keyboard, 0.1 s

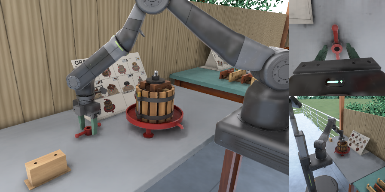R -220 418 754, 0 100 0, 83 0 -56, 60. Base. Camera 440, 1 34 94, 100 -2 0

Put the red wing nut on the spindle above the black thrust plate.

> x40
